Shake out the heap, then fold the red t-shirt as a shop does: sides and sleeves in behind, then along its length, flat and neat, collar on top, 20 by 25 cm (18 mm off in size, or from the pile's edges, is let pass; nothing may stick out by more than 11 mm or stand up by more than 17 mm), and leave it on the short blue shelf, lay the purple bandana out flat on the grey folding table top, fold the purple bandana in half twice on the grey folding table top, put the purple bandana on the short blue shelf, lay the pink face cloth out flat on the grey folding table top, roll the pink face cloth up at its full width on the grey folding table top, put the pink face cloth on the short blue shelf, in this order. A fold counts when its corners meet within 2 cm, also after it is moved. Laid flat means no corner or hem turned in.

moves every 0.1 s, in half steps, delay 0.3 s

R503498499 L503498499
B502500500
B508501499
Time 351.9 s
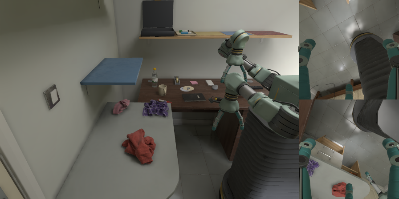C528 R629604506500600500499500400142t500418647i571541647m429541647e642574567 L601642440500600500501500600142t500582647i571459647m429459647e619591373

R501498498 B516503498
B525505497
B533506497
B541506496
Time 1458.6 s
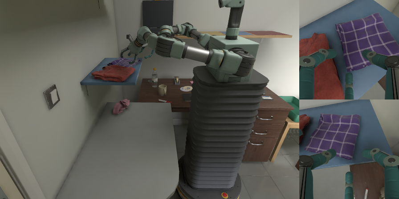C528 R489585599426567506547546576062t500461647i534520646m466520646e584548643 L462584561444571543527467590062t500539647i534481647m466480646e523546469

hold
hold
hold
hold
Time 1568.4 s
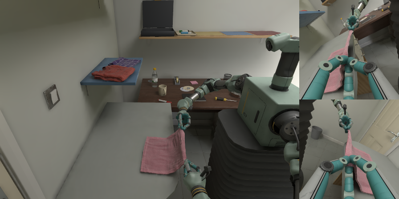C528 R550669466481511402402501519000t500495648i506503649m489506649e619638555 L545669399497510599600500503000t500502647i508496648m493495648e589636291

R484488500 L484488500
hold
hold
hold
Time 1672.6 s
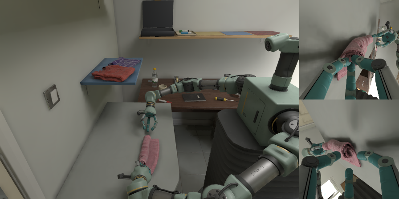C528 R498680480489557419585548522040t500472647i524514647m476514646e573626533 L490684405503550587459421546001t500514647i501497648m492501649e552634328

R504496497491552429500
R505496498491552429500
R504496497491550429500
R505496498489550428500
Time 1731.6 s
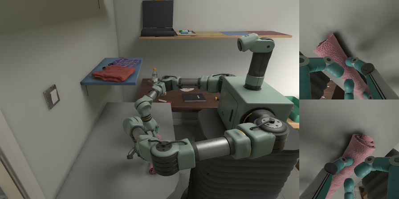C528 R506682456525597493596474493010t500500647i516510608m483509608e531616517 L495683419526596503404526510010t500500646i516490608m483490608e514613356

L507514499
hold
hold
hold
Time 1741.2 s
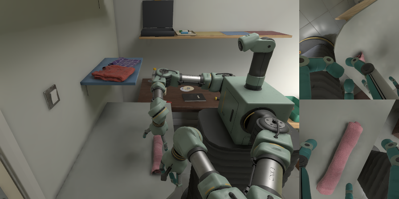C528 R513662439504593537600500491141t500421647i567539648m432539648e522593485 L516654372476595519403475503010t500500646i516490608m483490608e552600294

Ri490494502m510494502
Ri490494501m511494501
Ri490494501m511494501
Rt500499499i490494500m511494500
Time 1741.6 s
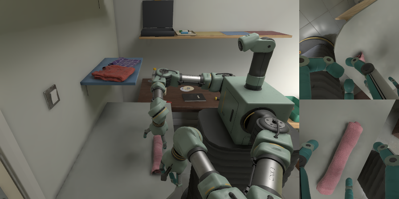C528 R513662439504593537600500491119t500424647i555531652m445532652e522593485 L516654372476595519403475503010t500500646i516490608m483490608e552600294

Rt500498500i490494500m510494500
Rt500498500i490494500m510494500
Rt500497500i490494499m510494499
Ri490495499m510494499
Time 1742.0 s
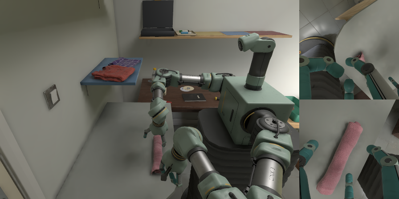C528 R513662439504593537600500491103t500424647i544525653m456525653e522593485 L516654372476595519403475503010t500500646i516490608m483490608e552600294

Rt500498499i490495498m510494498
Rt500498500i490495498m509495498
R503498504i493496498m507496498
Rt500499500i495497498m505497498
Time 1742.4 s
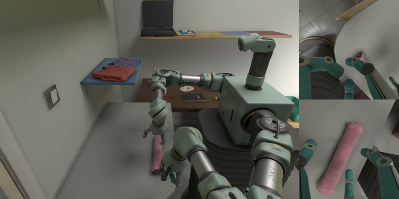C528 R513662439504593537600500491084t500420647i531517652m469517652e522593485 L516654372476595519403475503010t500500646i516490608m483490608e552600294

Ri497498498m504498498
R501498503i497498498
Ri497498498m503499498
Ri497498498m503499498
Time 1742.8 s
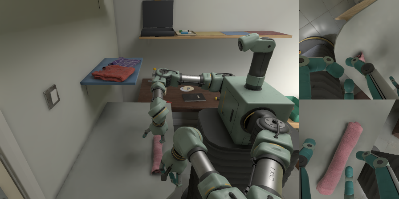C528 R513662439504593537600500491072t500418646i522513650m478512650e522593485 L516654372476595519403475503010t500500646i516490608m483490608e552600294

Rm502499498
R504498500
R505500498
R509504496
R512508495499500497500
R512510495
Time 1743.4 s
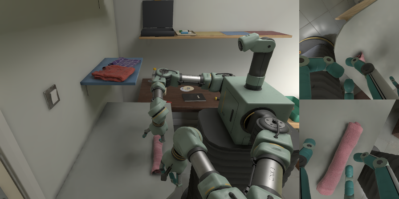C528 R513662439504593537600500491064t500418646i517509647m483510647e522593485 L516654372476595519403475503010t500500646i516490608m483490608e552600294

R512510495500498496500
R512512495500498496500
R514512496
R514512496499500497500
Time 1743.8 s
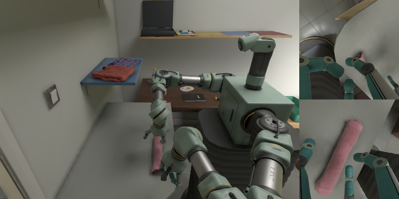C528 R514664438505593537600498491064t500418646i517509647m483510647e522594484 L516654372476595519403475503010t500500646i516490608m483490608e552600294

R512512495499500497500
R512512495499500497500
R509514496500500496500
R511514497500500496500
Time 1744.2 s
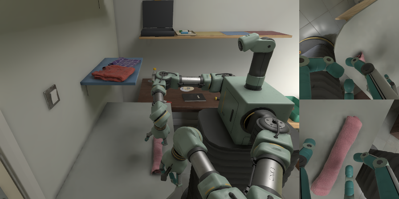C528 R516666437506593537600496492064t500418646i517509647m483510647e522596483 L516654372476595519403475503010t500500646i516490608m483490608e552600294

R508516498498500495500
R508516498
R505516498499500497500
R504516500499500497500
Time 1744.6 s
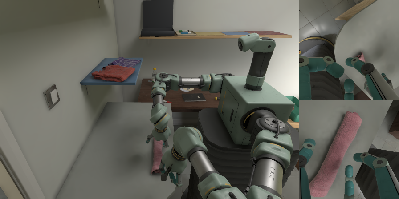C528 R517669436509592537599494492064t500418646i517509647m483510647e521599482 L516654372476595519403475503010t500500646i516490608m483490608e552600294

R504516502
R503516504
R501516503
R502516501
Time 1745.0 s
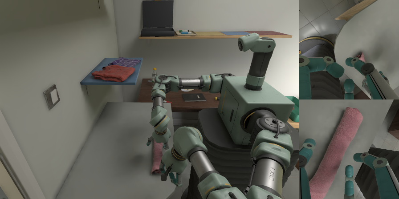C528 R518672435511592537599492492064t500418646i517509647m483510647e521601482 L516654372476595519403475503010t500500646i516490608m483490608e552600294

R502516501
R504516502
R504516502
R504516502
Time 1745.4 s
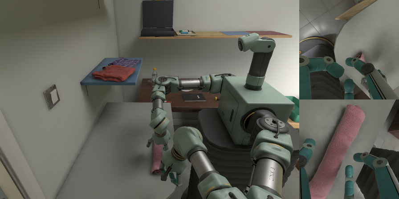C528 R518675435511592537599491492064t500418646i517509647m483510647e521603482 L516654372476595519403475503010t500500646i516490608m483490608e552600294

R502516501
R502516501
R502518501
R501518503
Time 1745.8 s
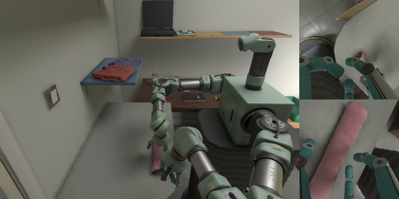C528 R518678435511592537599491492064t500418646i517509647m483510647e521606481 L516654372476595519403475503010t500500646i516490608m483490608e552600294

R501516503
R501516503
R504516502
R504516502
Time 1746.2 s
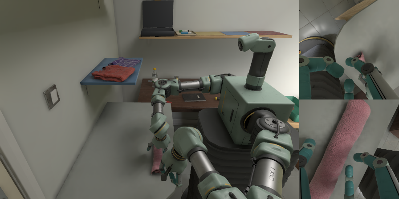C528 R518682435511592537599491492064t500418646i517509647m483510647e522608481 L516654372476595519403475503010t500500646i516490608m483490608e552600294

R504516502
R502514501
R502512501
R502508501
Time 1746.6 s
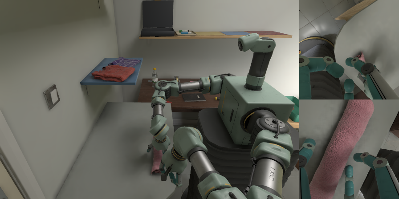C528 R518685435511592537599491492064t500418646i517509647m483510647e522610481 L516654372476595519403475503010t500500646i516490608m483490608e552600294

hold
hold
hold
Rt500504500
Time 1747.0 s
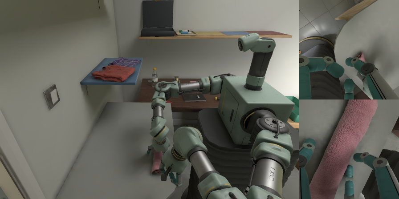C528 R518687435511592537599491492064t500418646i517509647m483510647e522612480 L516654372476595519403475503010t500500646i516490608m483490608e552600294

Rt500515504
Rt500517505
Rt500517504
Rt500517502
Rt500517501
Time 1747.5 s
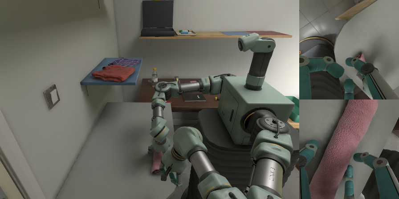C528 R518687435511592537599491492058t500427649i517509647m483510647e522612480 L516654372476595519403475503010t500500646i516490608m483490608e552600294

Rt500517500
Rt500516499
Rt500513498
Rt500510498
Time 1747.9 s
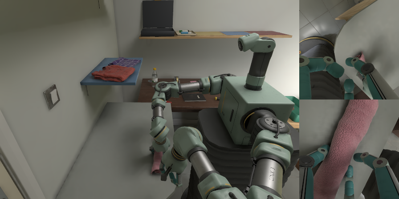C528 R518687435511592537599491492044t500449652i517509647m483510647e522612480 L516654372476595519403475503010t500500646i516490608m483490608e552600294

Rt500508497
Rt500507497
Rt500505497
hold
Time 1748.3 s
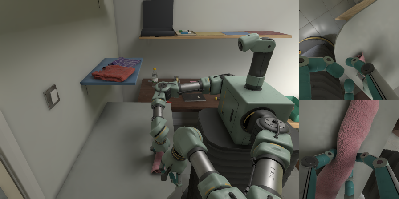C528 R518687435511592537599491492033t500465650i517509647m483510647e522612480 L516654372476595519403475503010t500500646i516490608m483490608e552600294

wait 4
R499498502
hold
R496498503
hold
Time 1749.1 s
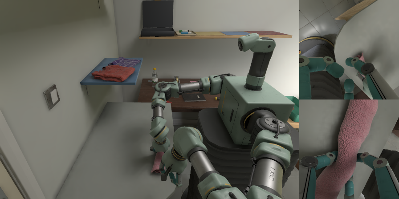C528 R518687435511592537599491492029t500470647i516510647m483510647e522612480 L516654372476595519403475503010t500500646i516490608m483490608e552600294

R496498503
hold
R497498501
R497498501
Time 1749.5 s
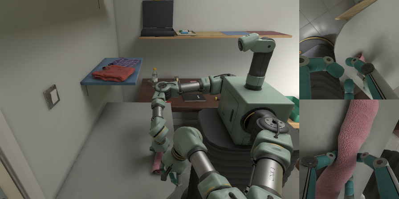C528 R517687436511592537599491492029t500470647i516510647m483510647e522612480 L516654372476595519403475503010t500500646i516490608m483490608e552600294

hold
R498498504
R498498504
R496498503
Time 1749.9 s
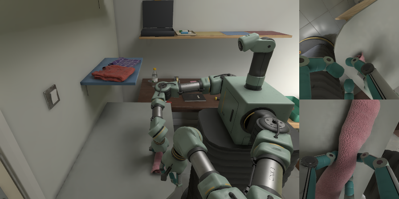C528 R516687435511592537599491492029t500470647i516510647m483510647e522612480 L516654372476595519403475503010t500500646i516490608m483490608e552600294

hold
R497498501
hold
R496498503
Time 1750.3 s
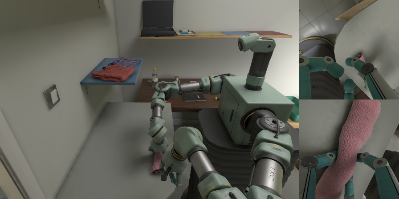C528 R516687436511592537599491492029t500470647i516510647m483510647e522612480 L516654372476595519403475503010t500500646i516490608m483490608e552600294

hold
R496498503
hold
R499498502
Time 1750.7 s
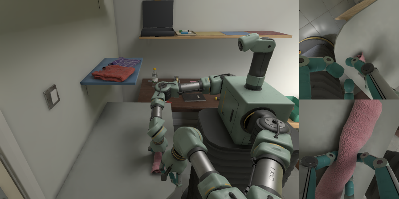C528 R515688436511592537599491492029t500470647i516510647m483510647e522612480 L516654372476595519403475503010t500500646i516490608m483490608e552600294

R499498502
R497498501
R496498503
hold
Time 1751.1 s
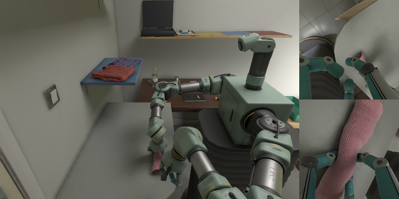C528 R514688436511592537599491492029t500470647i516510647m483510647e522612480 L516654372476595519403475503010t500500646i516490608m483490608e552600294

R498498504
hold
Rt500501500
hold
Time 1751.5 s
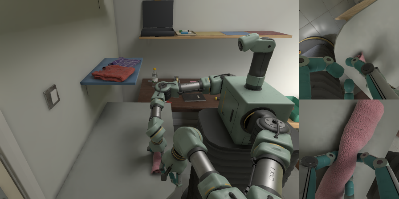C528 R513688436511592537599491492029t500470647i516510647m483510647e522612480 L516654372476595519403475503010t500500646i516490608m483490608e552600294

hold
R502494501
R502490501
R502486501501500498500
R502482501
R502478501
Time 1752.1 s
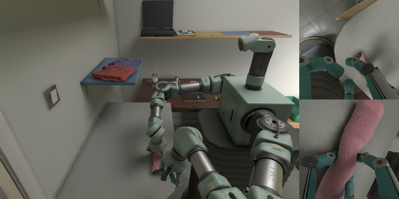C528 R513687436511592537599491492029t500471647i516510647m483510647e522612480 L516654372476595519403475503010t500500646i516490608m483490608e552600294

R502476501
R504474502
R504472502
R502470501
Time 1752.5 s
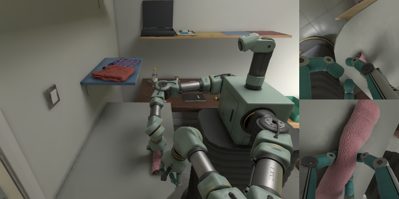C528 R513685436512592537599490492029t500471647i516510647m483510647e522610480 L516654372476595519403475503010t500500646i516490608m483490608e552600294

R502470501
R502472501
R504474502
R501476503
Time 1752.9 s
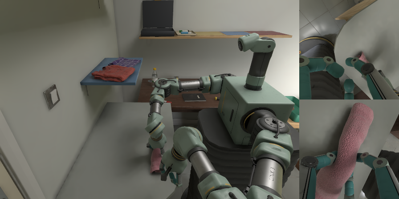C528 R513681436512592537599491492029t500471647i516510647m483510647e521607480 L516654372476595519403475503010t500500646i516490608m483490608e552600294

R501478503
R501482503
R504486502e501500503
R504490502
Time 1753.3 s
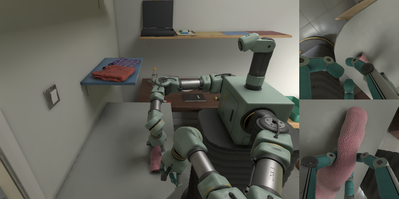C528 R513677436512592537599490492029t500471647i516510647m483510647e521604480 L516654372476595519403475503010t500500646i516490608m483490608e552600294

hold
hold
hold
R502494501499500502500
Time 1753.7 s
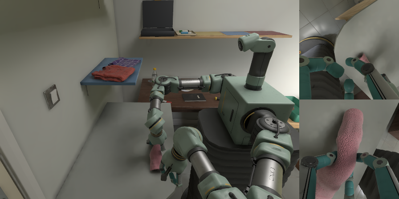C528 R513675436512592537599490492029t500471647i516510647m483510647e521603481 L516654372476595519403475503010t500500646i516490608m483490608e552600294

R502488501
R502480501
R504474502499500502500
R504470502
R504466502
R501462503
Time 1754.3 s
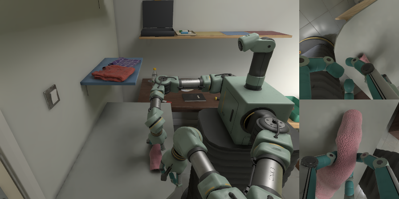C528 R513673436511592537599491492029t500471647i516510647m483510647e521602481 L516654372476595519403475503010t500500646i516490608m483490608e552600294

R501460503
R501458503
R504460502
R504460502
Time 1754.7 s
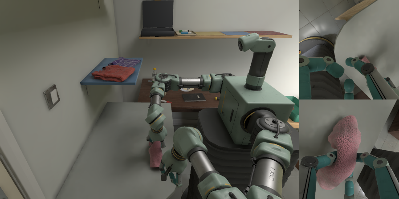C528 R513668436511592536599492492029t500471647i516510647m483510647e521598482 L516654372476595519403475503010t500500646i516490608m483490608e552600294

R504462502
R502464501
R502468501
R502474501
